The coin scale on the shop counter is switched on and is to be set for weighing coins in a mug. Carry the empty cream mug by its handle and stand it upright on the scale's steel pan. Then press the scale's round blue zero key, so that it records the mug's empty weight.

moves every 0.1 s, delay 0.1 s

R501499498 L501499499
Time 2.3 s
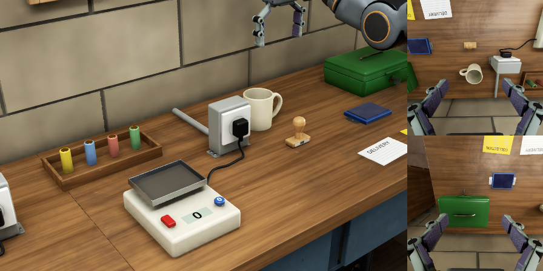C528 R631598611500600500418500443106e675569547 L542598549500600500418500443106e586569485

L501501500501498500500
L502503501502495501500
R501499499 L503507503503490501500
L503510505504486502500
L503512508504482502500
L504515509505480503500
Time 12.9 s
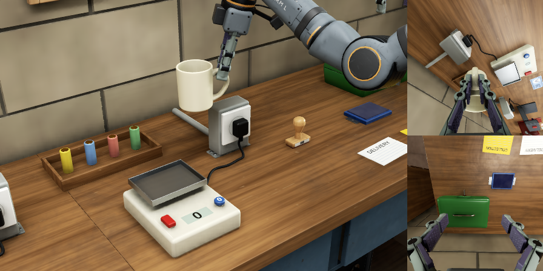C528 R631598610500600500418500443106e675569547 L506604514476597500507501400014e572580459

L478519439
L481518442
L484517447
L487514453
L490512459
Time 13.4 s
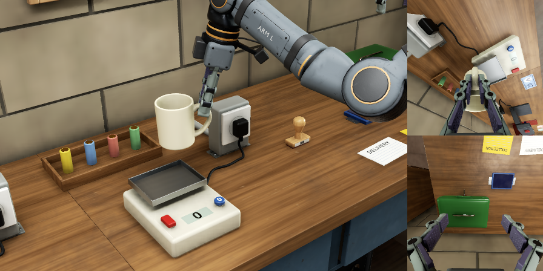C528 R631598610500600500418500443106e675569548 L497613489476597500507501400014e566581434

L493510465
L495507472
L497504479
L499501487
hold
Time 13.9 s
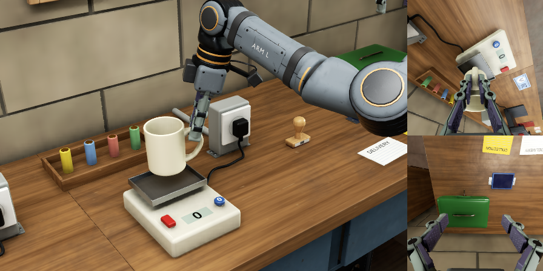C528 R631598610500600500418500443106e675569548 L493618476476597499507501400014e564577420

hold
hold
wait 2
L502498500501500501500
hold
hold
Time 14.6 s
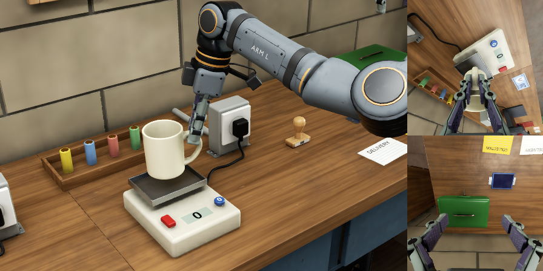C528 R631598610500600500418500443106e675569548 L492618474476597499507501400014e564577418

L502497500
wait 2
L502505500499500501500
L502512500
L502519500498500502500
L502520500
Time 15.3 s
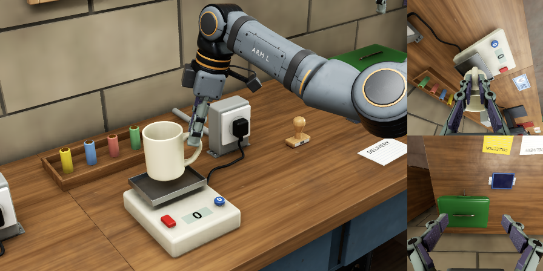C528 R631598610500600500418500443106e675569548 L492620474475597499507501400014e565578419

L502517500
L502512500
L503506499
hold
hold
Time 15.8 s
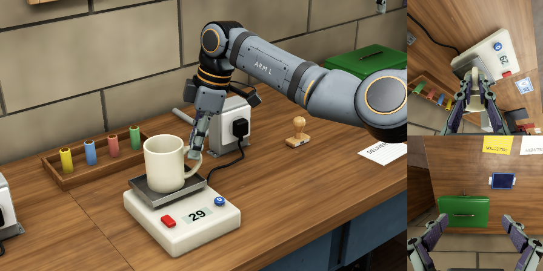C528 R631598610500600500418500443106e675569548 L492628475474596498507500400014e567581420

hold
L501500499500499499518
hold
hold
hold
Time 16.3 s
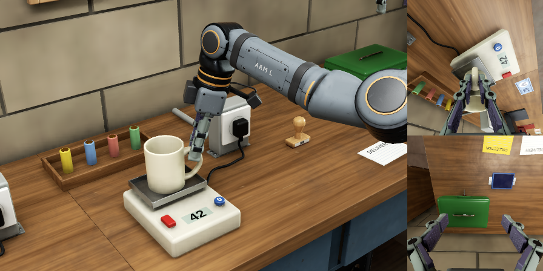C528 R631598610500600500418500443106e675569548 L492628475474597498508500400019e567581420

L502498500
hold
L503497500
L506493500
L510488500
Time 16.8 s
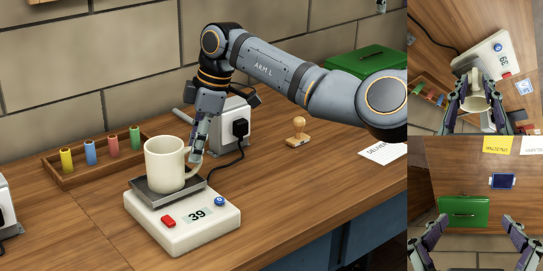C528 R631598610500600500418500443106e675569548 L492628475475597498508500400032e567581421

L514483500
L517480500
L516480500
L514483500
L509488500
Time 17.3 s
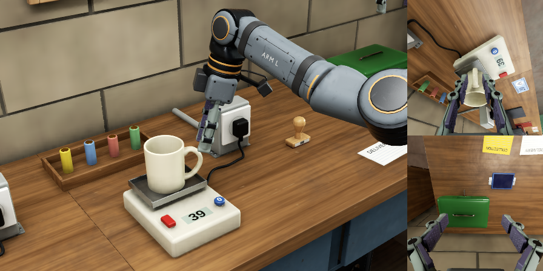C528 R631598610500600500418500443106e675569548 L498621475474597498508500400032e566579416

hold
L503498499499500500500
hold
hold
hold
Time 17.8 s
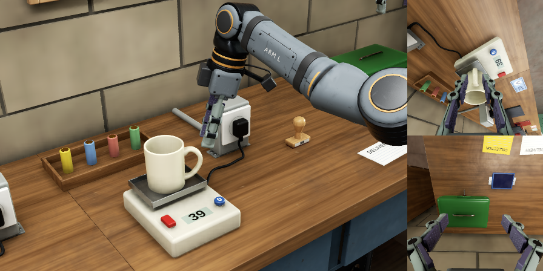C528 R631598610500600500418500443106e675569548 L499620475474597497508499400032e566579415

L507500494501500500468
L513503488
L518511479
L518520473
L512529469
L504535469
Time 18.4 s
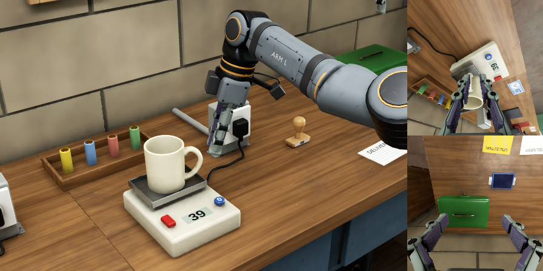C528 R631598610500600500418500443106e675569548 L503623470474596498508500400015e566574405

L499538474500499499500
L496538480
L498534488500499500500
L500528494
L502521498
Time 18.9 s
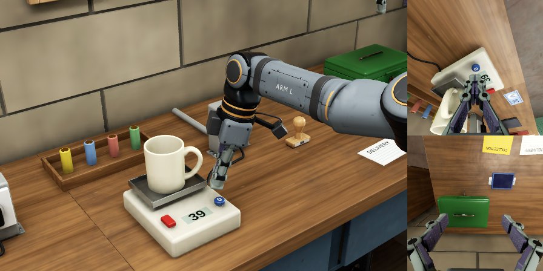C528 R631598610500600500418500443106e675569548 L503639460475597498509500400000e569573399

L502515499
hold
L501502499
L501495499
L501487499
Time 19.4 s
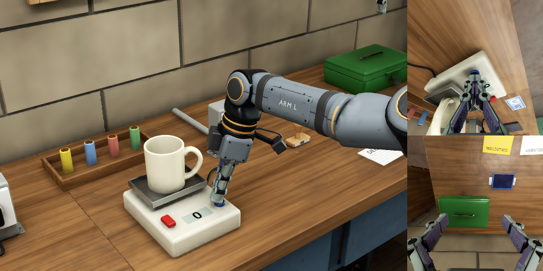C528 R631598610500600500418500443106e675569548 L503645460474597498509500400000e571578401

L501477499
L501472499
L502477500
L503486499
hold
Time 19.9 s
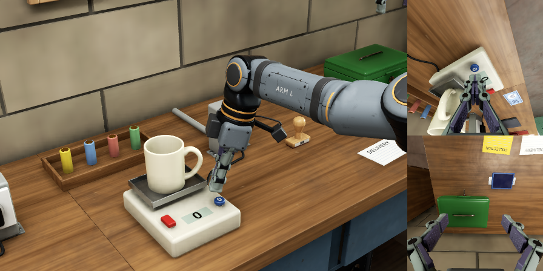C528 R631598610500600500418500443106e675569548 L503638460474597498509500400000e569572398

hold
hold
hold
hold
R502499499 L505492503500500500540
L509485507500500500540
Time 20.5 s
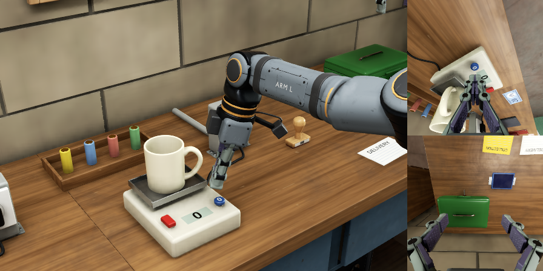C528 R631598610500600500418500443106e675569548 L503637460474597498509500400000e568571398

L514477512500500500540
L518472515500500500540
L520469517500500500540
L520469517500500500540
L519472515500500500540
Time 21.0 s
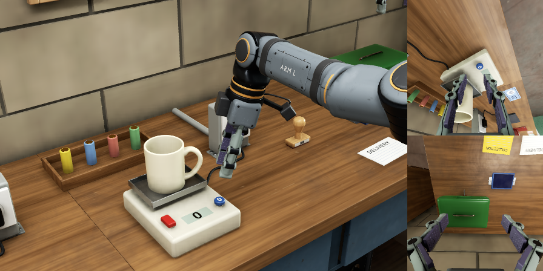C528 R631598610500600500418500443106e675569548 L508628465474597498509500400045e567568397

L516475513500500500540
L513480510500500500533
L510484508
L507490504
hold
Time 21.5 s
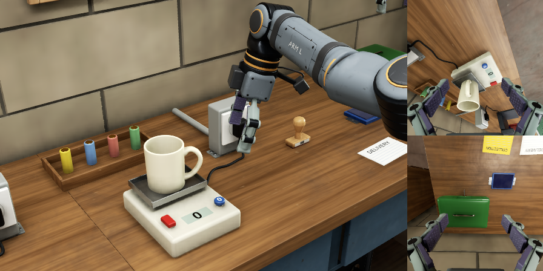C528 R631598610500600500418500443106e675569548 L514619470474597497509500400106e565567399

hold
L502498499
hold
hold
hold
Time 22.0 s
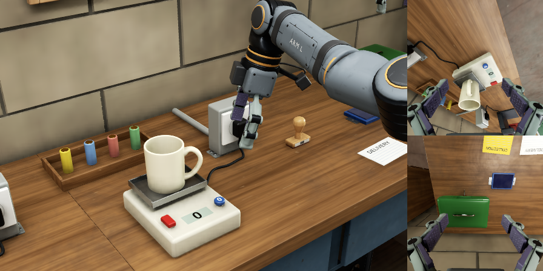C528 R631598610500600500418500443106e675569548 L514618471474597497509500400106e565568399

hold
hold
hold
hold
hold
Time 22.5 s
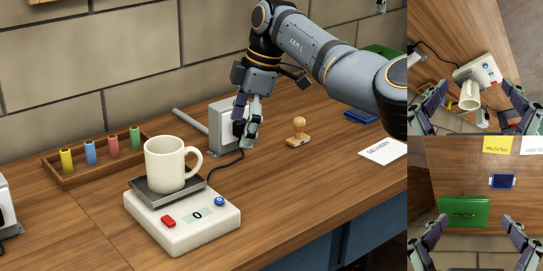C528 R631598610500600500418500443106e675569548 L514618471474597497509500400106e565568399

done
